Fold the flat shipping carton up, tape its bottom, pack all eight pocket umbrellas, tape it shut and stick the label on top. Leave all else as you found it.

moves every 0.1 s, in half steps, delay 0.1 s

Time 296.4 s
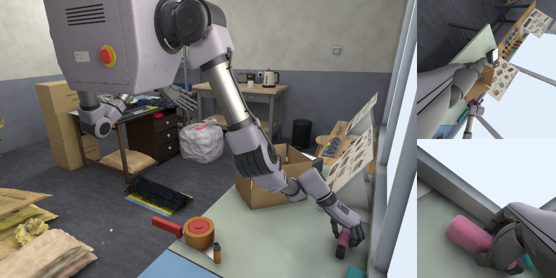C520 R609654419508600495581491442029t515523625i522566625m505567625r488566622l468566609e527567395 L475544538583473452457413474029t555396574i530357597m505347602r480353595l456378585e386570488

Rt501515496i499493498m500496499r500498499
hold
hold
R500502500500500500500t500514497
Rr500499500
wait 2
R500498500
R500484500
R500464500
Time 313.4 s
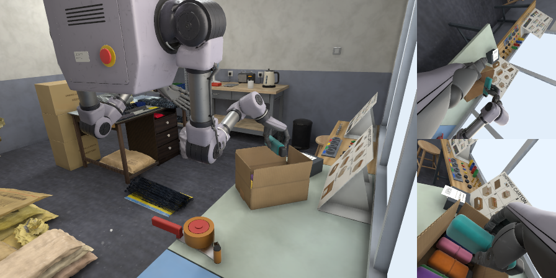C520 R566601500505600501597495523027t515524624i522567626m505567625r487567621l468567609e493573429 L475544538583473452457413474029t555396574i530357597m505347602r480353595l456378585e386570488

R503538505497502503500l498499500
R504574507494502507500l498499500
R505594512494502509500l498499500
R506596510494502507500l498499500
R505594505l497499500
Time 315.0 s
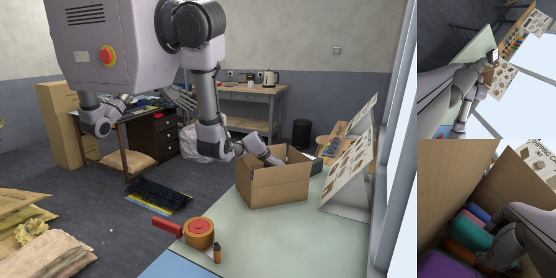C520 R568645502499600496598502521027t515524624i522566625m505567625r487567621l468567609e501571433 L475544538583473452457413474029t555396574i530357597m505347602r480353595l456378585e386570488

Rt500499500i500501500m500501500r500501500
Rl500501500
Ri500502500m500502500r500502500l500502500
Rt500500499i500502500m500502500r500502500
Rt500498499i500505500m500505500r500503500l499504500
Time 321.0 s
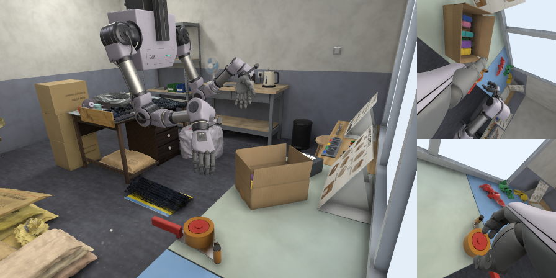C520 R494605457496600501518502402042t515518624i523576625m505576626r487575622l466576609e428572528 L534544548448473419476413544029t555396574i530357597m505347602r480353595l456378585e485570638

B506526465
B505521472
B503516479
B502512485
B501507491
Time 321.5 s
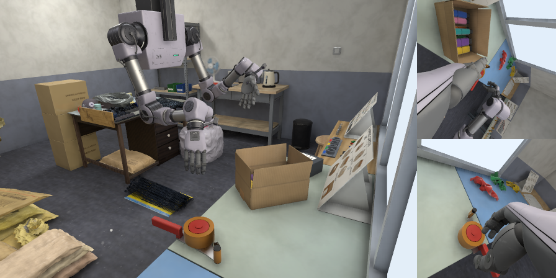C520 R488605459496600502507502400042t515518624i523576625m505576626r487575622l466576609e430572538 L537544545440473425481413546029t555396574i530357597m505347602r480353595l456378585e500570640

hold
hold
hold
hold
hold
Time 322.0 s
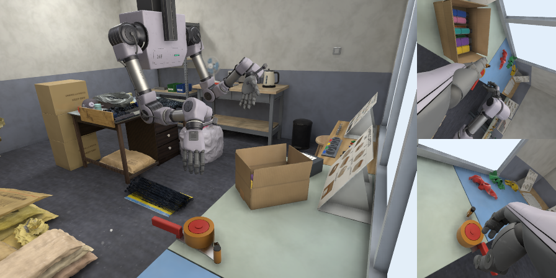C520 R487605459496600502506502400042t515518624i523576625m505576626r487575622l466576609e431572539 L538544545439474425481413546029t555396574i530357597m505347602r480353595l456378585e502570640

R500504500 L500506500
R500516500e500516500 L500516500e500516500
R500530500e500532500 L500528500e502532500
R498542500e500542500 L500540500e502542500
R500548500e498542500 L500548500e498542500
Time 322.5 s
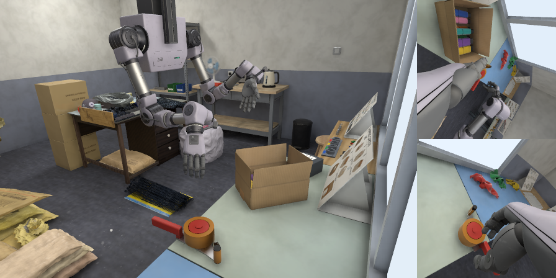C520 R488610459496600502506502400042t515518624i523576625m505576626r487575622l466576609e431575539 L538549545439473425481413546029t555396574i530357597m505347602r480353595l456378585e502573640

R500552500e498542501 L500552500e496544501
R500546500e500542500 L500546500e498542500
R500542500e500542500 L500542500e500542500
R500542500e500542500 L500542500e500542500
R500542500e500542500 L500542500e500542500
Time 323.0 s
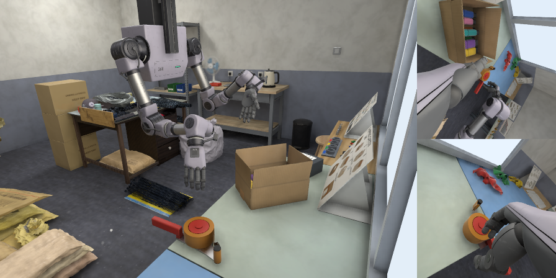C520 R488621459496600502506502400042t515518624i523576625m505576626r487575622l466576609e430586539 L538560545439473425481413546029t555396574i530357597m505347602r480353595l456378585e501584640

R500542502e500542500 L500542500e500542500
R500540500e500542500 L500540500e500542500
R500540500e500542500 L500540500e500542500
R500540500e500542500 L500540500e500542500
R500542500e500542500 L500542500e500542500
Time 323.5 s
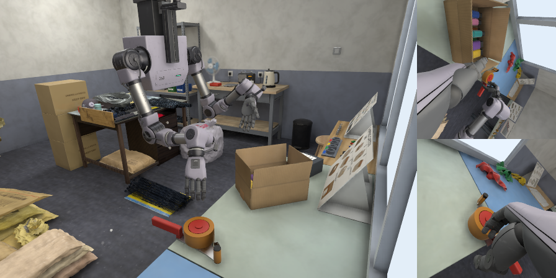C520 R488633459496600502506502400042t515518624i523576625m505576626r487575622l466576609e430597539 L538573545439473425481413546029t555396574i530357597m505347602r480353595l456378585e501596640

R500542500e500542500 L500542500e500542500
R500540500e500542500 L500540500e502542500
R500530500e502540499 L500528500e506540499
R500518500e502530499 L500518500e506528499
hold
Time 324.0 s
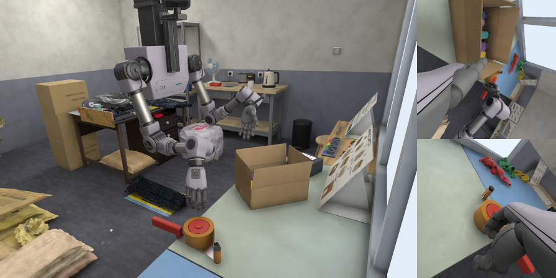C520 R487643459496600502506502400042t515518624i523576625m505576626r487575622l466576609e430609539 L538582545439473425481413546029t555396574i530357597m505347602r480353595l456378585e501607640

hold
hold
L500502500
hold
R512492503502492499500 L508506500500502492500
R533474508509478498500 L526516502502506476500
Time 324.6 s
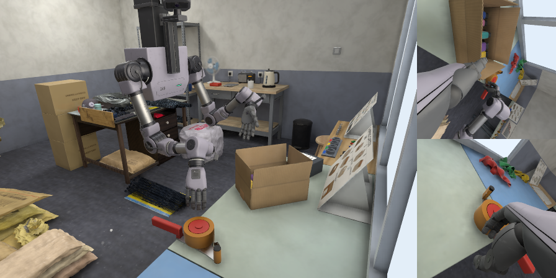C520 R487643459496600502506502400042t515518624i523576625m505576626r487575622l466576609e431610539 L538582545439474425481413546029t555396574i530357597m505347602r480353595l456378585e502608640

R557454511514462495500 L544524504504512458500
R572438515514452491500 L560528506503516445500
R574430519511448486500 L568532510504518441500
R567428522510448484500 L571534515506520442500
R562428523508448483500 L572532519507524442500
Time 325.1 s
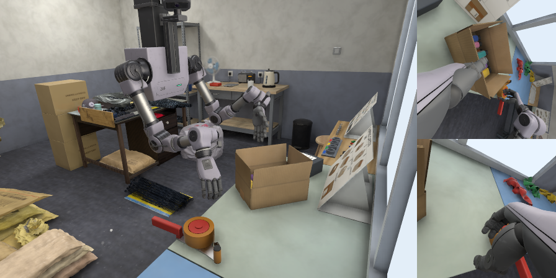C520 R502631463500599510539509409042t515518624i523576625m505575626r487575622l466576609e438607535 L549590546426501433455425549029t555396574i530357597m505347602r480353595l456378585e511605636

R557430522507452481500 L575530522507526444500
R551436520507458481500 L575526522508526447500
R544440523507460481500 L576524526508526447500
R541446526508464481500 L576520526508528448500
R539456528510468482500 L574518526507530452500
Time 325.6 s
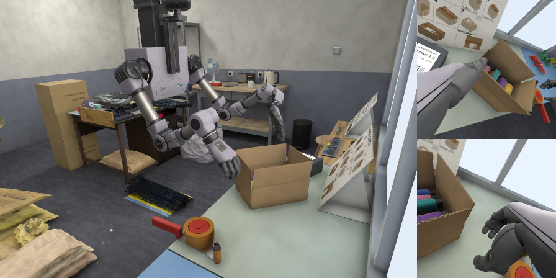C520 R517613469510598518575504434042t515518624i523576625m505575626r487575622l466576609e445603528 L569599553424544452435450558029t555396574i530357597m505347602r480353595l456378585e524597629

R540462532510468482500 L575518524509534453500
R539468534512468484500 L570518518509534455500
R542474539512468484500 L565516513509534455500
R545480544512466484500 L560516506508536457500
R550482551512462482500 L556518497506538458500
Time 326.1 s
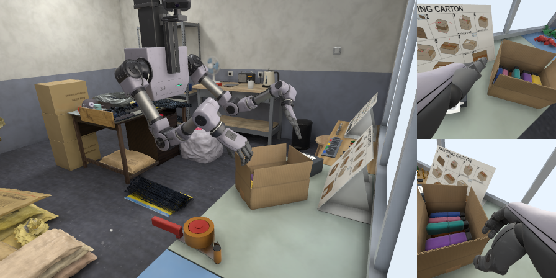C520 R528603478517594530591497459042t515518624i523576625m505575626r487575622l466576609e449600523 L589605559439576478440473575029t555396574i530357597m505347602r480353595l456378585e534587621

R555478556511458480500 L551518485506542458500
R554478558507460479500 L541518475508542459500
R551478555505462481500 L532518462507544461500
R537484544502472484500 L524520450507546461500
R518492521500486490500 L517518438507548461500
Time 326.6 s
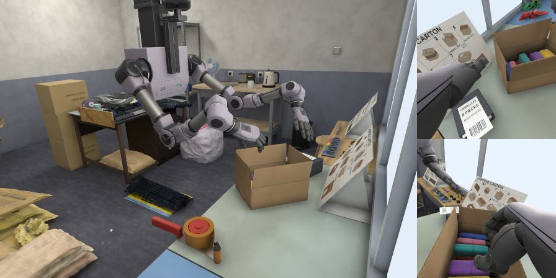C520 R542597493519588543598482493042t515518624i523576625m505575626r487575622l466576609e456595522 L603611556466594501464486592029t555396574i530357597m505347602r480353595l456378585e539576607

R505498505501496496500 L507516434507548463500
L499512436508542467500
R500500500 L497508452506530477500
L498504475503516488500
L499502494
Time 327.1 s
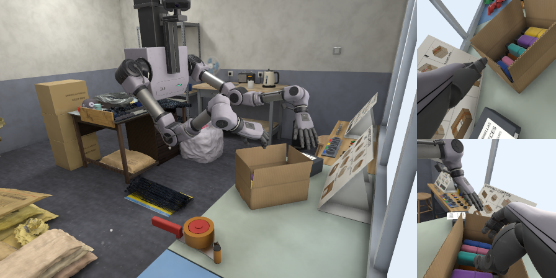C520 R544596496520587544598478500042t515518624i523576625m505575626r487575622l466576609e457594522 L606614541498599514498486599029t555396574i530357597m505347602r480353595l456378585e537566592

L500500500
hold
Rt500499501i500502500
Rt500487502i502516499m500509500r500504500l500501500
Rt499468498i503534493m500527496r499514500l498510499
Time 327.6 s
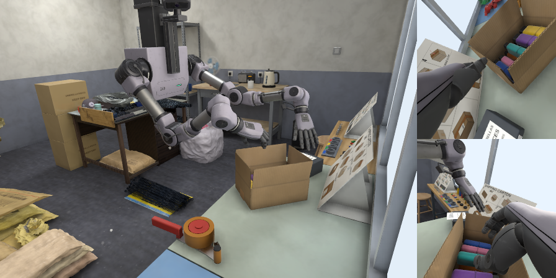C520 R544596496520587545598478500044t515517625i523577626m505576626r487575622l466576609e457594522 L606615540499599514500486599029t555396574i530357597m505347602r480353595l456378585e537566592

Rt500456490i505548483m500543489r497535494l495523494
Rt501460484i504541480m500546482r495549483l492537484
Rt501474484m500530485r496539483l492537476
hold
Rt500495494m500506495r499509493l498511488
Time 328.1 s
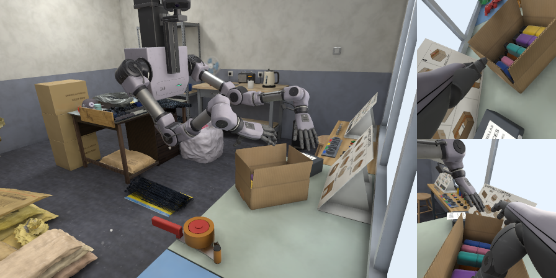C520 R544596496520587545598478500096t515465610i529631605m505629609r482627607l457618591e457594522 L606615540499599514500486599029t555396574i530357597m505347602r480353595l456378585e537566592

Rl499505493
R500520500t500499499 L500506500
R500564500 L498516501
R500592500 L494522501
R506590501 L488522499
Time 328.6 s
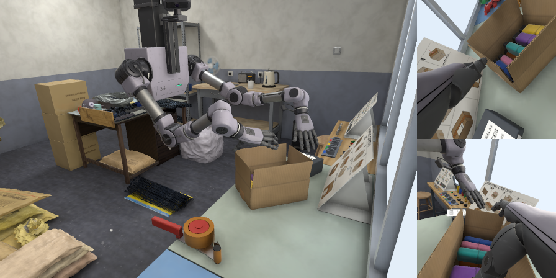C520 R544605496520587545598478500096t515463607i529632604m505633605r481633602l456623585e455595523 L605617540499599514500486599029t555396574i530357597m505347602r480353595l456378585e537566592

R518566502499500496500 L477514493504500499500
R534532506496502493500 L462500487511500498500
R541510508494504492500 L448494484515500499500
R543508510492504490500 L443494482518500500500
R540514512492504490500 L443502482524500502500i500503503
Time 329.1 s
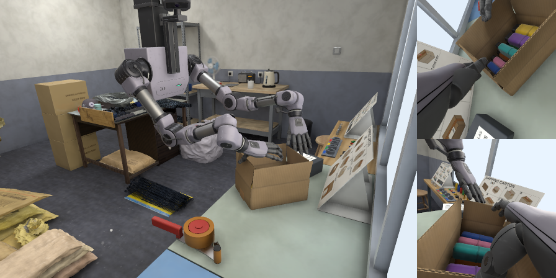C520 R552616497524587542597474499096t516462606i529632604m505633605r481633602l456623585e456596525 L596618538500598522499478598029t555396574i530357597m505347602r480353595l456378585e530573589

R537522511491506488500 L441512480530500503500
R531532509492504490500 L445522479533502501500i500502502
R528544511496500501500 L455526483533504501500i500500499
R524548512501494515500 L470522489527504500500i500499498
R520550511505490524500t498500500 L485510494i500500499
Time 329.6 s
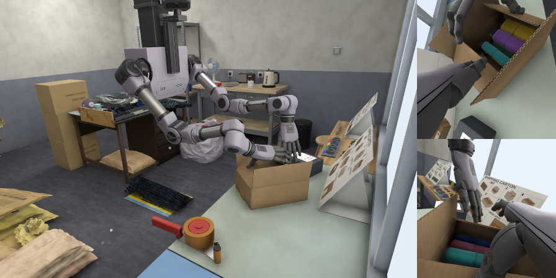C520 R561624499527589537596471499096t516462606i529632604m505633605r481633602l456623585e460594529 L584621534499589545498455589029t555396574i530357596m505347602r480353595l456378585e522572580

R512550511508488527500 L496502501504502501500
R508550510510488529500 L499496506498502501500i500501501
R502546509507490524500t497501500 L501484515492502500500i500500499
R496546507503494515500 L506466528484500500500i500500501
R494540507500496508500 L507464532484500500500i500500501
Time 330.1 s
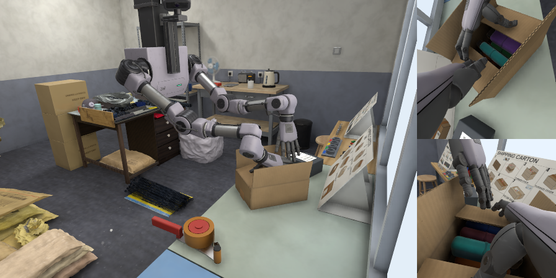C520 R564634501502590544599494508096t517462607i529632604m505633605r481634601l455623584e472580520 L583619535500590543499457590029t555396574i530357596m505347602r480353595l456378585e520573579

R493528504t496500500l499502497 L503480521
Rr500497503 L501494506498500501500
Rr500496503
Rt496500499r500496504
Rr501495504 L492500506494500501500
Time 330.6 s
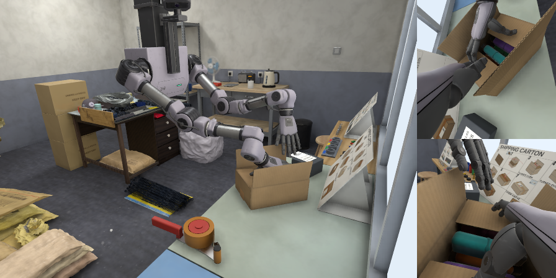C520 R564638502501590543600495509096t516462607i529632604m505633605r481635600l455624583e474576519 L584615539500593537499463593029t555396574i530357597m505347602r480353595l456378585e521577583

L480494516477500501500
Rr501495504 L469490526465500500500
Rt496499499r501494504 L466488529463500500500
Rr501494505 L468490530463498500500
L467492527461498501500
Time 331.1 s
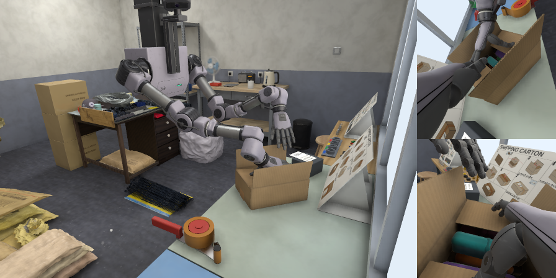C520 R564638502501590543600495509096t516462606i529632604m505633605r481635600l455624583e474576519 L579613543501599513499487599029t555396574i530357597m505347602r480353595l456378585e516589592

Rt496500499r501493505 L466496523463500501500
L466504515463500501500
L464516504461500501500
Rr501493505 L462528495459500501500
L462536487459500501500
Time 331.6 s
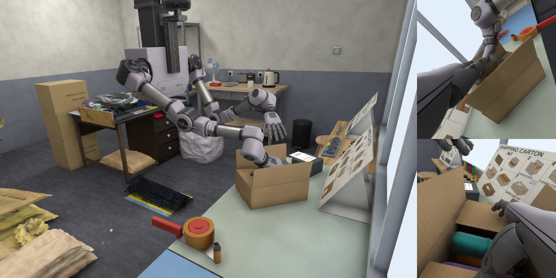C520 R564637502501590543600495509096t515462606i529632604m505633605r481634601l455624583e474576519 L570614545501598478499522598029t555396574i530357597m505347602r480353595l456378585e508602612

Rr501493505 L462538485461500501500
Rt496500499 L465540483461500501500
Rr501493505 L462542485461500501500
L464540485463500500500
Rr501493505 L467542484465500500500
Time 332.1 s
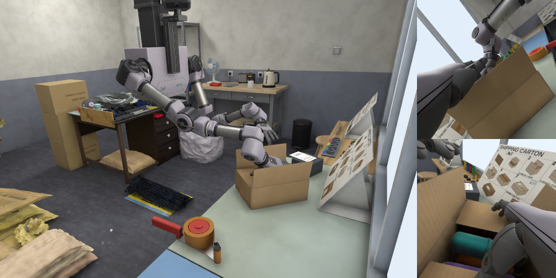C520 R564638502501590543600495509096t515462606i529632604m505633605r481633602l455624583e474576519 L560623539500584445499555584029t555396574i530357597m505347602r480353595l456378585e496610626

L477542486473500500500
L487544493485500501500
L499538487
L505526470
Rt497499499 L509518455r500501501
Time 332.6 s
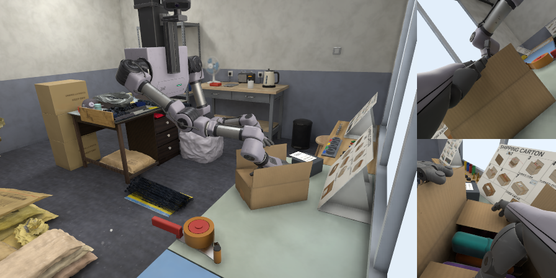C520 R564638502501590543600495509096t515462607i529632604m505633605r481632602l455624583e474576519 L557633535501574432499568574030t555396574i530355595m505347602r480353595l455377584e492611630

L509516453r500502502
Rr501495504 L509520453506500501500i500503504l500502502
L510526451510500502500i499504505r500502502l501502503
R490504500r500496503 L509526455518500502500r500504504
R491496496502498500500 L507522469526502502500i499505506m500502502l501503504
